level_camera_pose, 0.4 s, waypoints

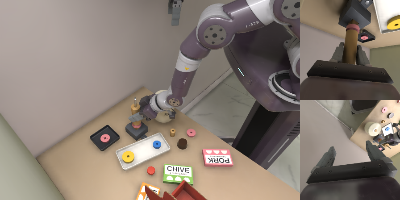R 100 377 842, 0 100 0, 7 0 -100, 94. L -54 666 560, -68 70 20, -29 -2 -96, 39. Base. Camera 783, 1 72 70, 100 -1 0
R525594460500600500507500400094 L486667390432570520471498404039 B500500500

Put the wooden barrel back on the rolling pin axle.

L486668390432570520471498404030
